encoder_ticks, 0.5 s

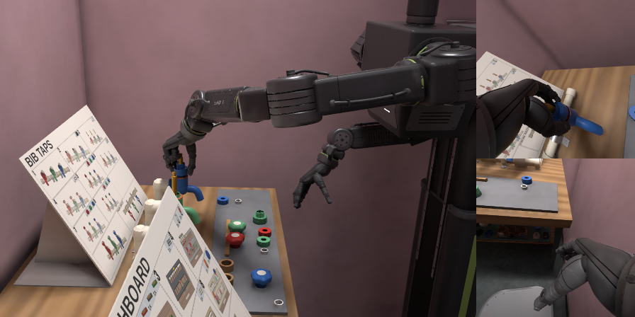R joints -54 3 10 136 24 -55 31, 207 -198 -25, -3 54 -84, 84 -44 -31, 81, tips 13 -10 103, 18 89 104, 3 90 105, -11 90 102, -24 88 86. L joints 83 8 -101 72 68 -45 33, 582 -89 124, -2 2 -100, -74 67 2, 37, tips 14 -14 104, 21 -63 105, 4 -63 105, -8 -36 47, -18 -35 43. Torso joints 759. Camera 573 1100 570, -10 -94 -33, -99 10 3
1433,2077,2160,3594,2322,1425,2395,81,13,-10,103,18,89,104,3,90,105,-11,90,102,-24,88,86,2988,2142,900,2870,2817,1541,2419,37,14,-14,104,21,-63,105,4,-63,105,-8,-36,47,-18,-35,43,759

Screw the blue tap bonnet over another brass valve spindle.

1433,2076,2160,3596,2321,1423,2396,81,13,-10,103,18,89,104,3,90,105,-11,90,102,-24,88,86,2975,1971,904,2760,2607,1126,3172,29,13,-19,104,20,-59,105,5,-59,105,-8,-34,55,-17,-33,50,758
